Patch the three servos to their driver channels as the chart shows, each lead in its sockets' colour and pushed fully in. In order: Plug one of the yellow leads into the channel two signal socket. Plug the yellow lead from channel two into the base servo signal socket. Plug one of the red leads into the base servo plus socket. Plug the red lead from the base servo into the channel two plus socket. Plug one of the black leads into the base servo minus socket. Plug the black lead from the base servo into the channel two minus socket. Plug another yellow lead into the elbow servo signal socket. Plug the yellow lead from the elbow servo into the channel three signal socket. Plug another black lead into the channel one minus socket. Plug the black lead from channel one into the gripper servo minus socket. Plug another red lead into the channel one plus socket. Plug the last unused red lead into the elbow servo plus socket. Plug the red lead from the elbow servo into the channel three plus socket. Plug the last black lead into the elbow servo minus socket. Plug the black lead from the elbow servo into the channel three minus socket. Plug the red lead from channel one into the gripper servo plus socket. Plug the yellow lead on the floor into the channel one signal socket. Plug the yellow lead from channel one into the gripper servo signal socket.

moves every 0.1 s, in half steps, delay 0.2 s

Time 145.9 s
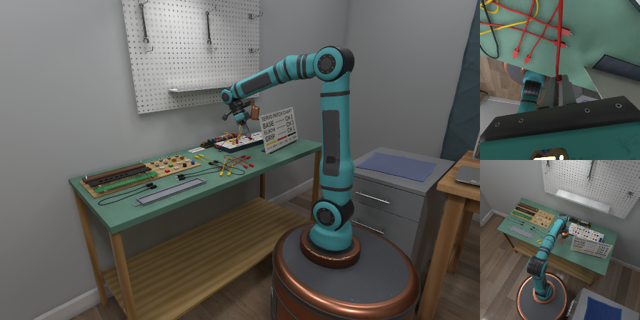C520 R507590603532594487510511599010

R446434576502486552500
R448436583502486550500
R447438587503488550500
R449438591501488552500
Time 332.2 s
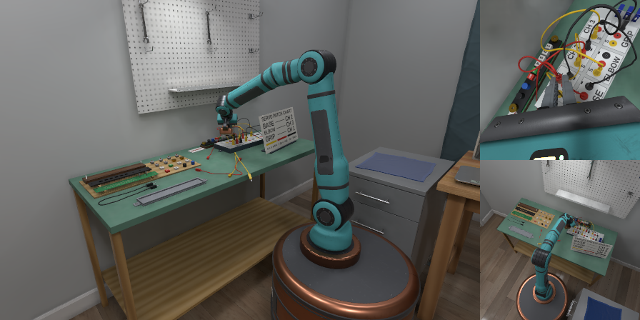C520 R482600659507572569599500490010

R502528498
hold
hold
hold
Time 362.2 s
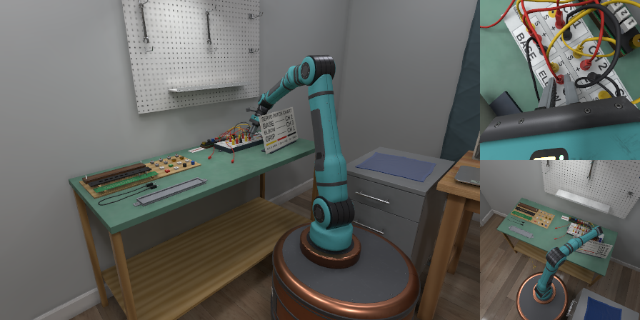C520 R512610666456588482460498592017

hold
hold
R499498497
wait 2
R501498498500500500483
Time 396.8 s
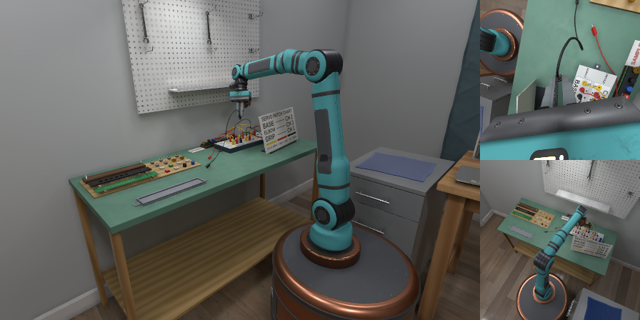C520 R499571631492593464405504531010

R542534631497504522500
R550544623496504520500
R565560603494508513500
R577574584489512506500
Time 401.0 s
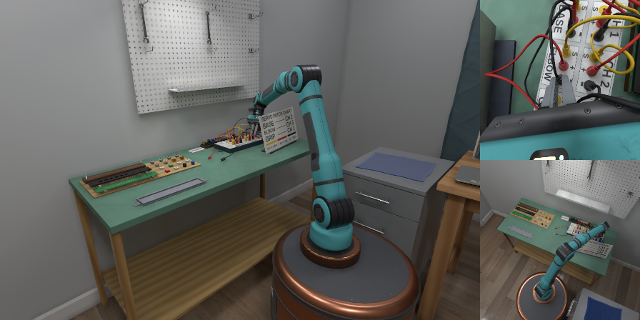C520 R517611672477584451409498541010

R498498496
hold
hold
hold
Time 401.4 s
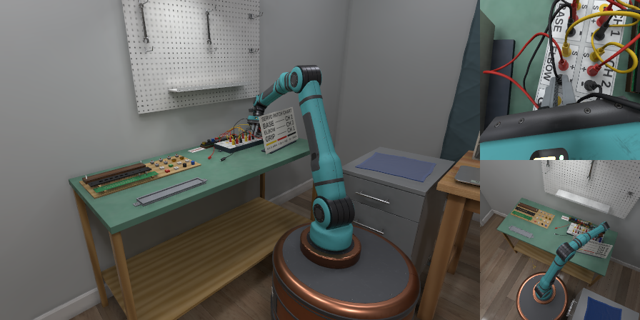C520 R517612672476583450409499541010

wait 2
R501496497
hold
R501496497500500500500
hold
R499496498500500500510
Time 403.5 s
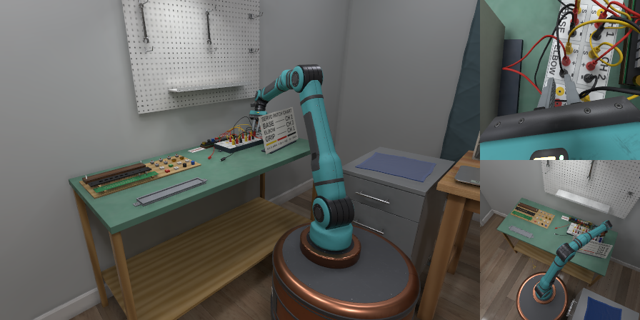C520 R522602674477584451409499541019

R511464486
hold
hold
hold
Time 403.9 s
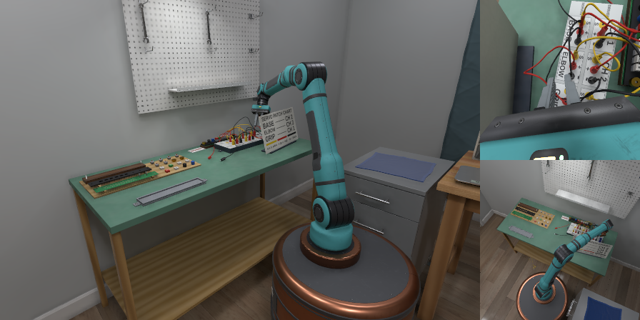C520 R524595671477584451409499541019

R498496496502494504505
R498492494504488509500
R497486493507480517500
R495478489510472520500
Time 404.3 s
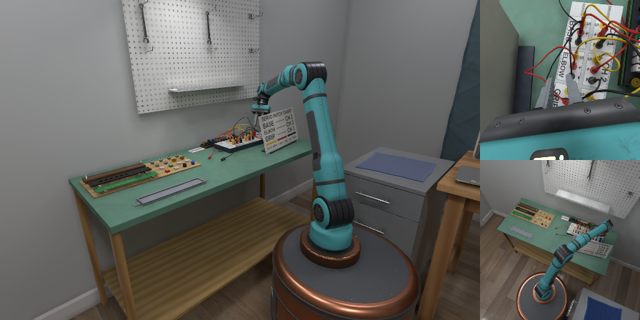C520 R524595671477584451408497539024

R492470484513466523500
R487462479515462527500
R484458473514460529500
R481456471515460530500
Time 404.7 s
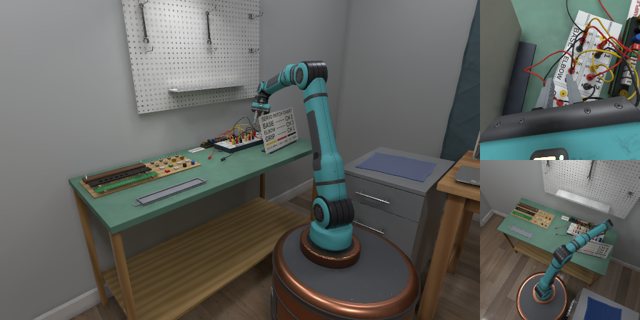C520 R523591669475584452404484522024

R481458469514460528500
R479458466515460529500
R477460463515460530500
R475462461515460528500
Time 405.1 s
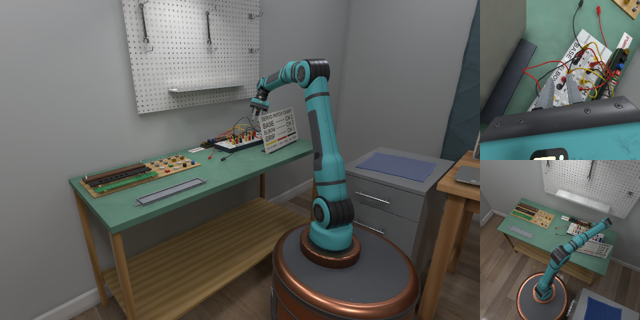C520 R520584665472584453405468498024

R474464459515460530500
R472464457514460529500
R472466454514458530500
R470470455514458529500
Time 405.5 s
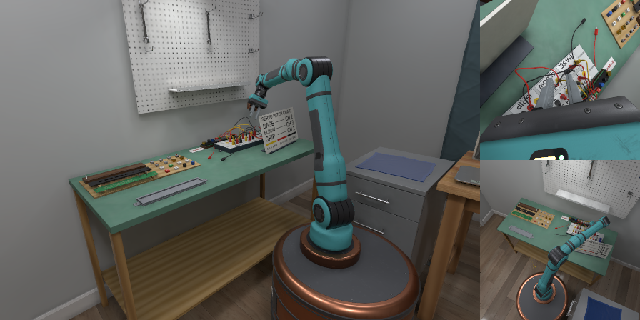C520 R516579659469583453415454474024

R469474453514460529500
R468476451515460529500
R468482451515460530500
R468484451514460529500
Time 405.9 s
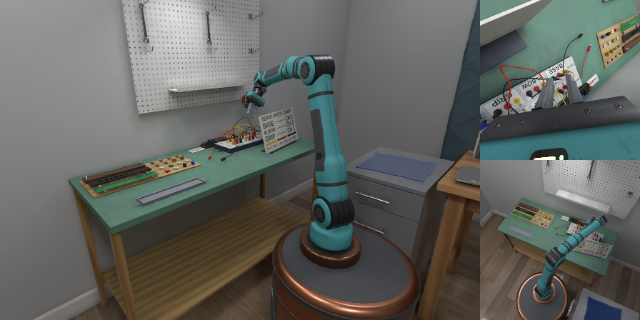C520 R511575652467582452432445453024

R468486450515460528500
R467490448514460528500
R466492448515460530500
R467496447514460530500
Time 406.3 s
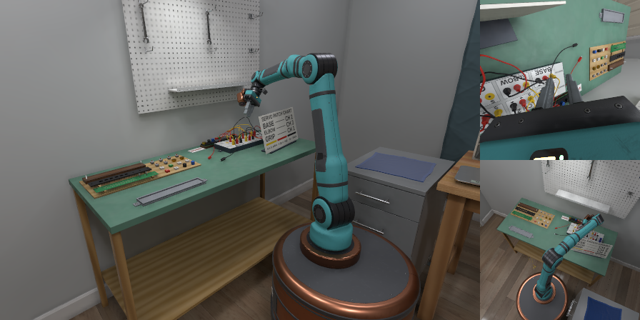C520 R506573644465580451454440435024

R466498446515458529500
R465504446514458529500
R465506447515460529500
R465510447514460529500
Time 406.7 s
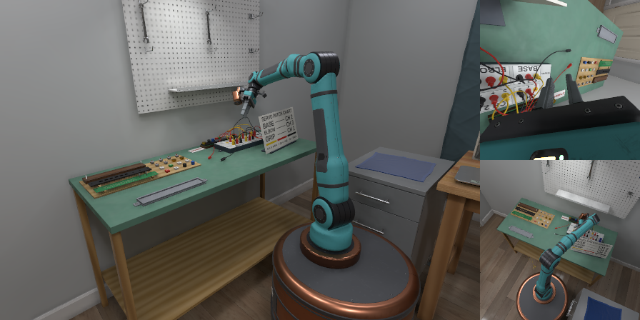C520 R500573636464578449480440422024

R466514445515460530500
R465518447515460529500
R466524446514460530500
R466526447514460529500
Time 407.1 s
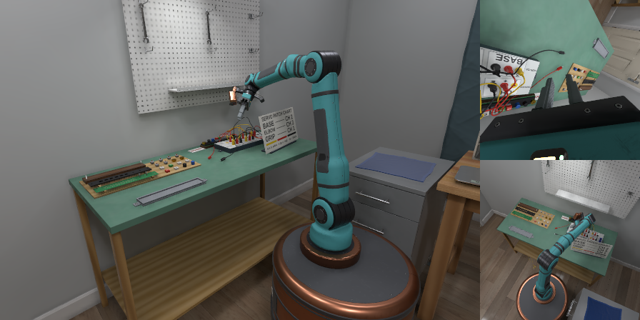C520 R495576628463577448508446416024

R468530448514460528500
R467534447514458528500
R468540448514458529500
R467544448514460529500
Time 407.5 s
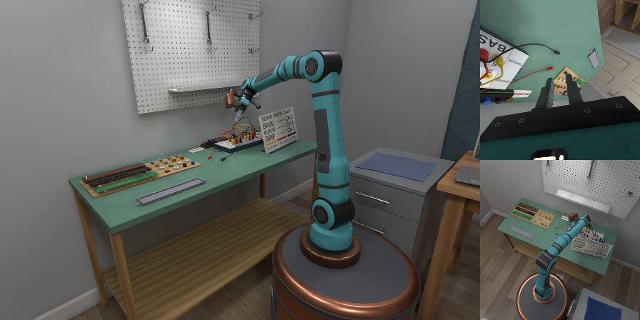C520 R489581620463575445535456417024

R469548449515460529500
R469552450515460530500
R470558451515460529500
R472564451516460529500
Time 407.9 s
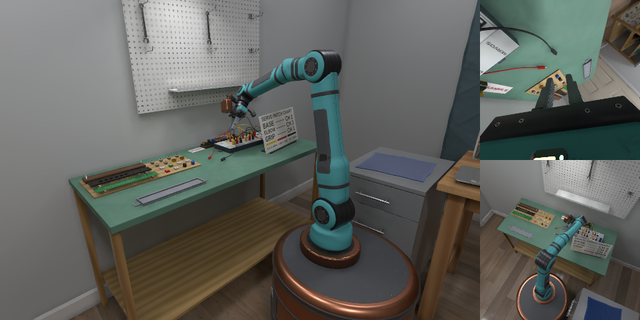C520 R484588612464573443559470425024

R472570453515460529500
R474576452515460528500
R475576458513462526500
R478576461512466524500
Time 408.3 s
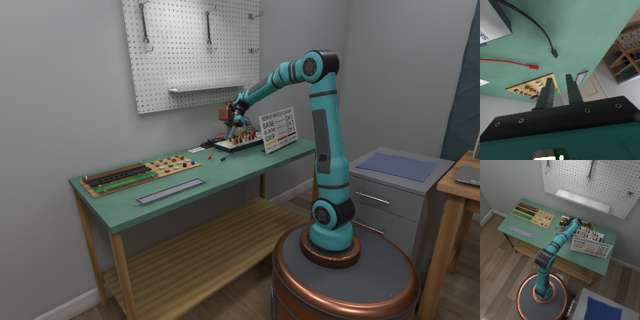C520 R479599604465573441578487439024

R481568467507476517500
R487558473505486511500
R490540480
R496524489
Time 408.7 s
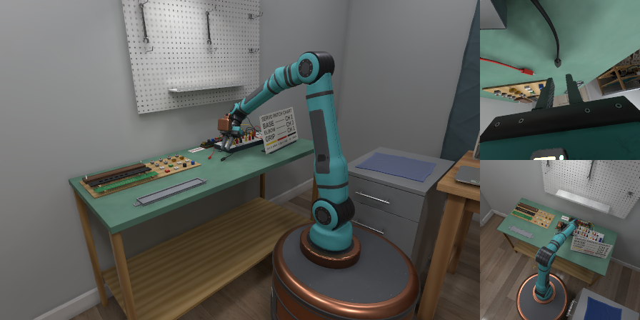C520 R476611599467572439587499451024

R499510494
hold
hold
hold
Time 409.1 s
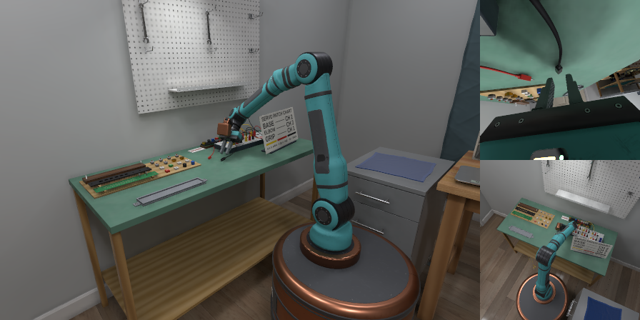C520 R475615597467572439588500452024

hold
hold
R502498499
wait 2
R500512496507504496500
R499526491512506493500
R498532489
R498530489
R499520494
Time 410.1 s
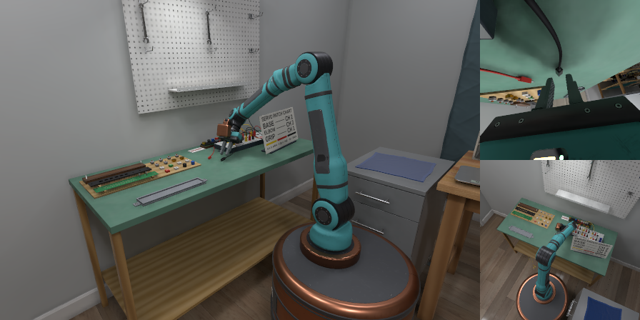C520 R475617597467575442587500450024

hold
hold
hold
hold
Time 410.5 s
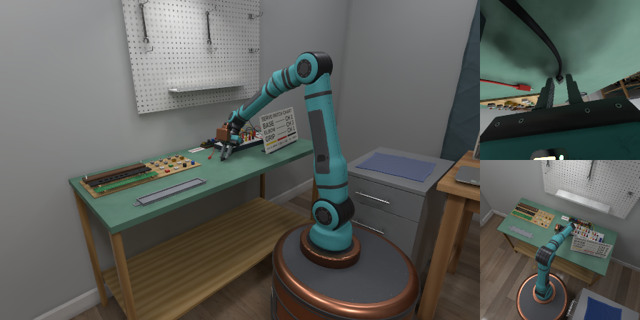C520 R475621596467576444586500449024

R501498497502500499476
hold
hold
hold
hold
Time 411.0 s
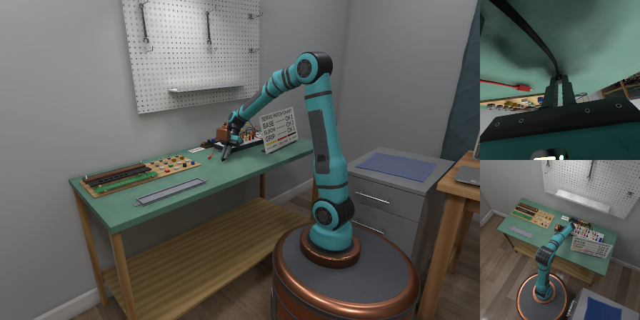C520 R475621596468576444586500449010

hold
R502478503501502502504
R501460506503506501500
R504444510500514496500
R503440512494524487500
R503442515489530479500
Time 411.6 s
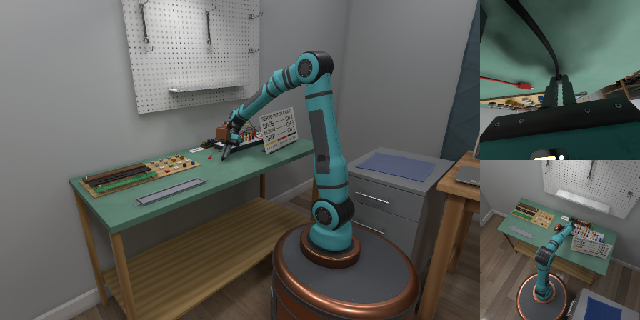C520 R475617597467577445585500448010

R503446515483534473500
R503448518482536471500
R506448516483538470500
R504448516484538468500
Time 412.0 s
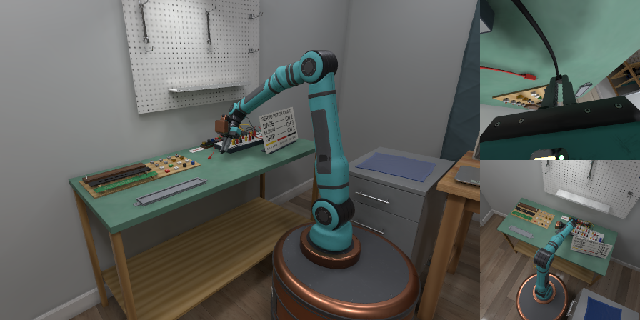C520 R475608599467577446575487435010

R505448515484538468500
R504450517485538469500
R504452518484538468500
R505452518485538468500
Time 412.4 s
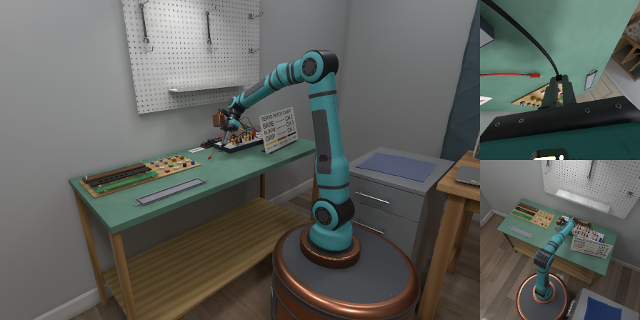C520 R476601602469578446556469423010

R503452518486536469500
R506452519484536468500
R507452520485538468500
R508454520485538468500
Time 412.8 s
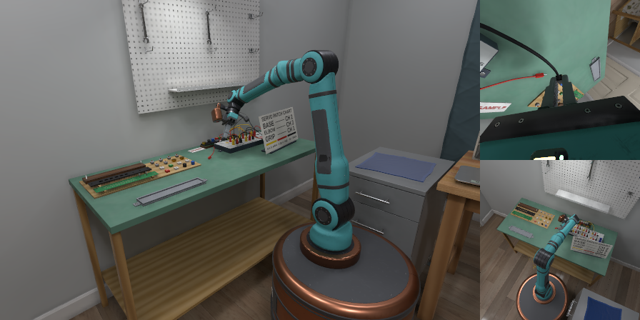C520 R476593605471579445532454417010

R509454521488538468500
R510456522487538467500
R512458525489538467500
R514460526488538468500
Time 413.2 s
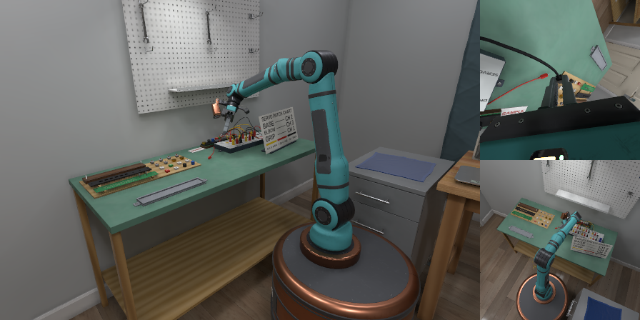C520 R477586609474579445505444417010

R516460527488538469500
R519462529489540467500
R520462530490540468500
R519464531489538468500
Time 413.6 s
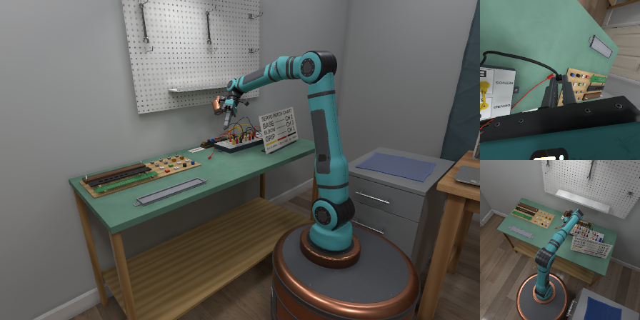C520 R479580613476580445478440423010

R521466532490538467500
R524468535489538469500
R526470535489540469500
R527472537490540469500
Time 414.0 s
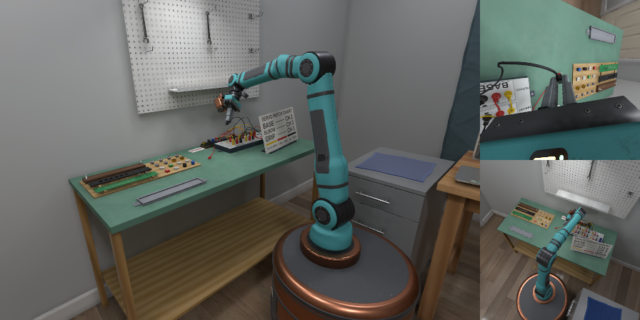C520 R483575618479581445451442435010

R528472537489540469500
R528474538491540468500
R530474540488540469500
R531476541489540469500
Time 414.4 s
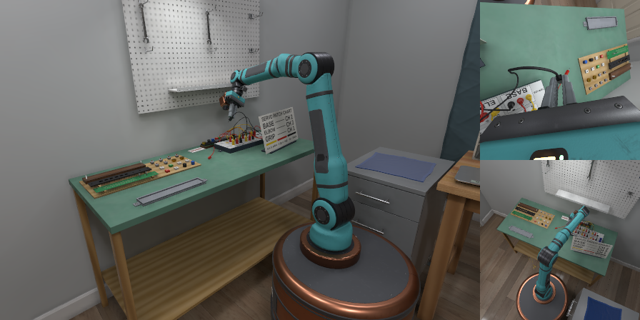C520 R487570625480581445429449452010

R534478543489540469500
R537480545490540469500
R539480546490540469500
R540480549490540468500
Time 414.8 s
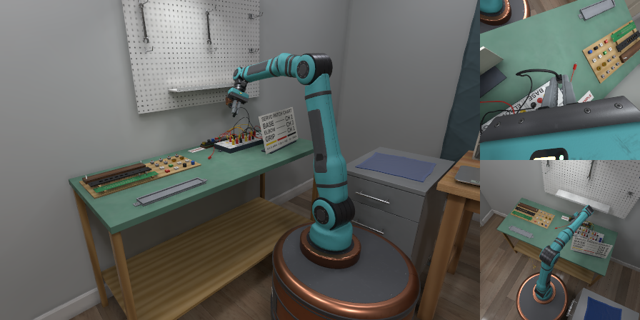C520 R492567632481581444412461473010

R542480552492540470500
R544478555492540471500
R549478563493540471500
R558474574495540476500
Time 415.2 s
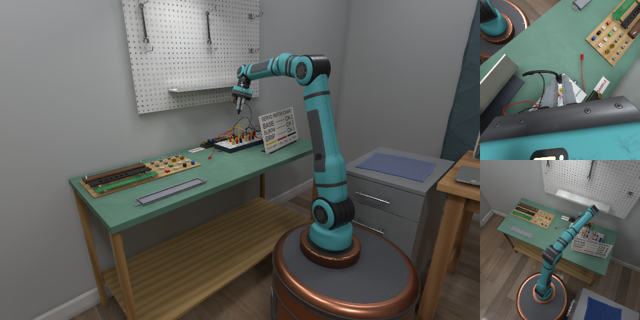C520 R498564640482581444403476495010

R568470586497538482500
R579468598503532490500
R583468605508526497500
R586474612508522500500
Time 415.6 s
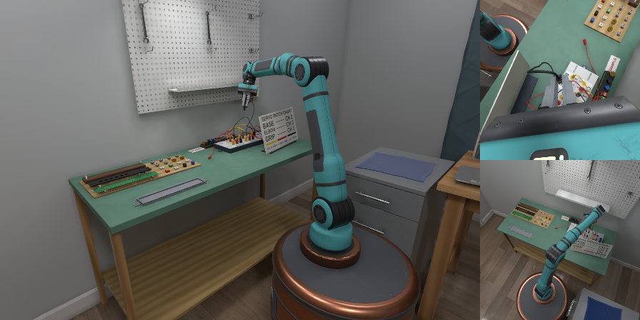C520 R507560652480582446402488517010

R585486616509520502500
R579510618504518501500
R570534615502516499500
R553568603496512499500
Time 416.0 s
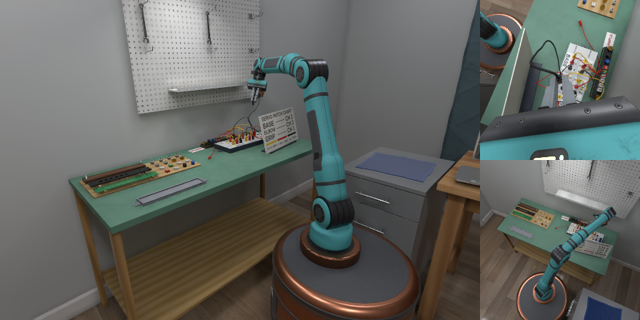C520 R521557671474584452405487529010

R536594589491508497500
R517614572486506496500
R505626560482504496500
R498632550481502494500
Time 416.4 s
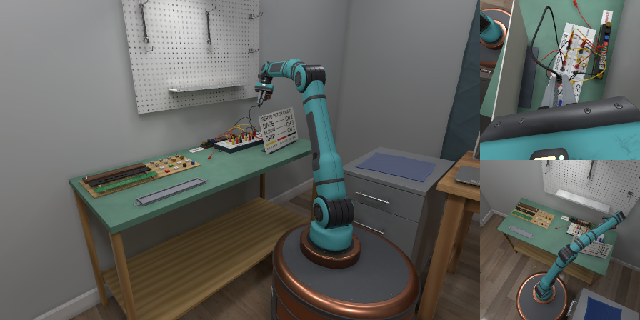C520 R529568688471582451407489536010

R493632543481500495500
R489624537483498496500
R486612529485498495500
R485592523488498496500
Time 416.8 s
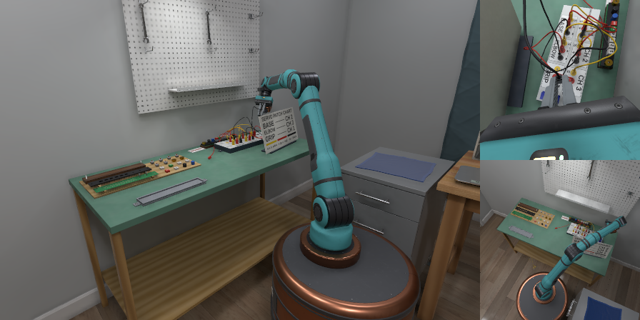C520 R529589696473577443408495538010

R487572516490500497500
R490546508
R495526504
hold
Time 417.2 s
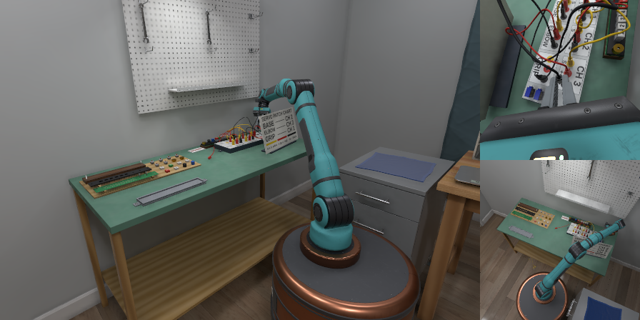C520 R527604700475574437407500537010

R499502498500500500500
R499498498
hold
hold
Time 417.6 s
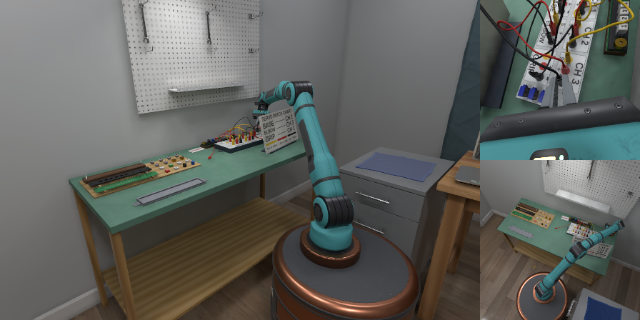C520 R526607701475573437407500537010

hold
hold
hold
R499496496
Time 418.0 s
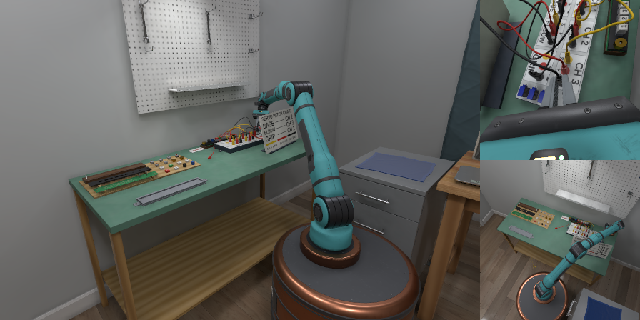C520 R526606701475573437407500537010

hold
hold
hold
hold
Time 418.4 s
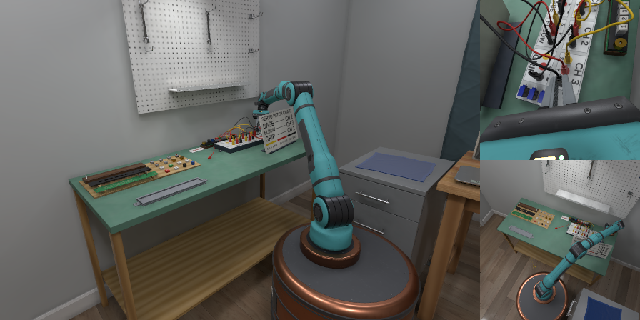C520 R526606701475573437407500537010

hold
R501498497500500500490
R501502497501500502500
R502504499503500501500
R502508499
R501510497
R501512497
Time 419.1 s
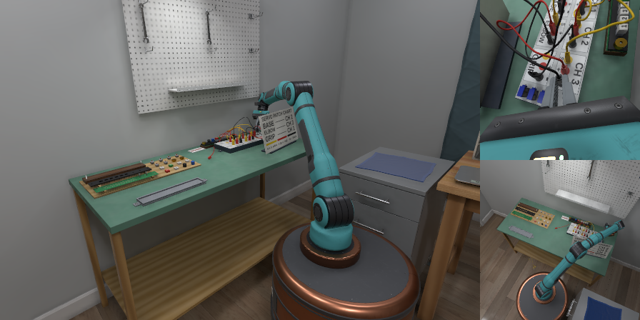C520 R526607701474573437407499537010

R501512497
R501514497
R501516497
R501518497
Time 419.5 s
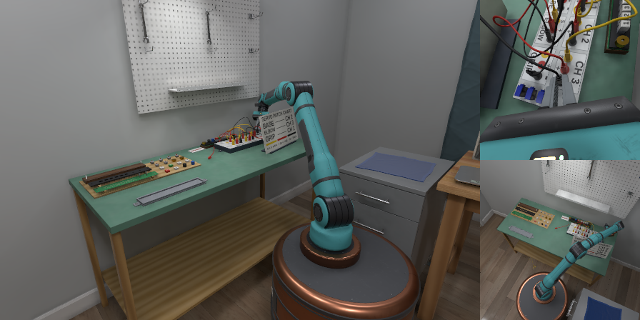C520 R526609701474573437407499537010

R501516497
R499520498
R499524498
R499522498
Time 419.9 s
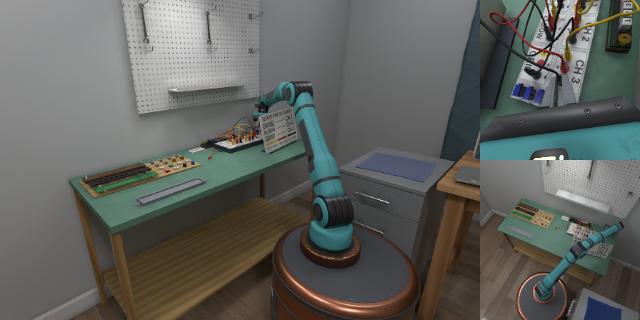C520 R527611701474573437407499537010

R499498498500500500500
R499498498502500499500
hold
hold
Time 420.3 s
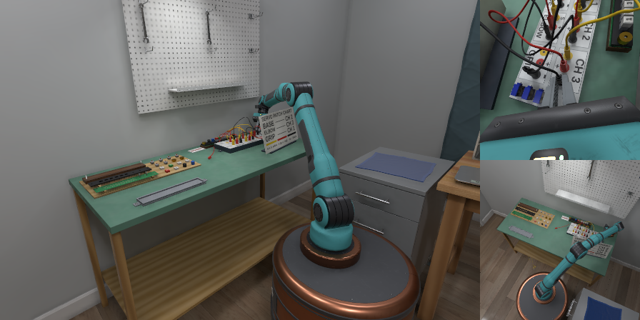C520 R527611701473572436407499537010

hold
hold
hold
R501498497502500499510
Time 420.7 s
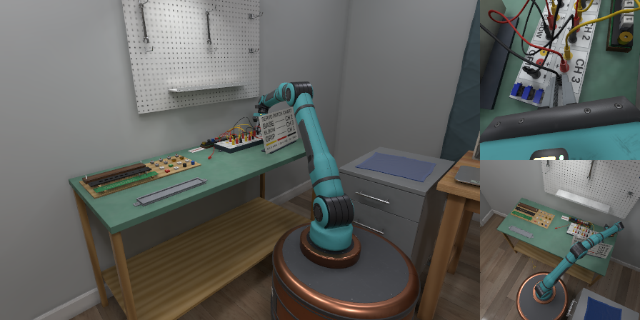C520 R527611701474573437407499537010

R501498497502500499509
hold
hold
hold
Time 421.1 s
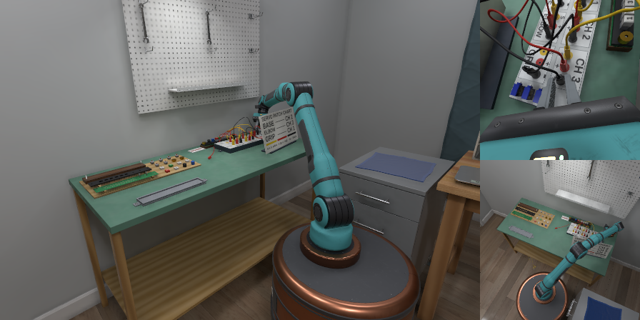C520 R527612701474573437407499537019

hold
R502478506504500500500
R507456512509502501500
R512424515516502502500
R516402509519502504500
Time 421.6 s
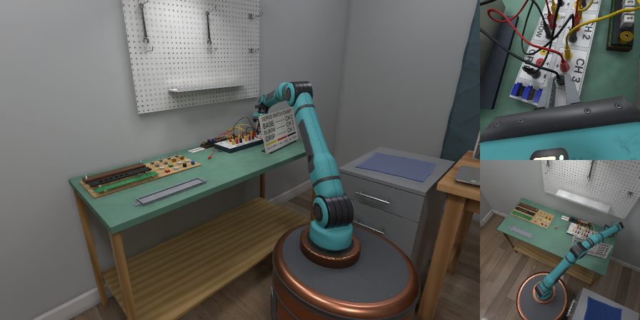C520 R527610701474574438407499537019

R514388482519502503500
R510384449516502502500
R502394413513500501500
R495404390512498502500
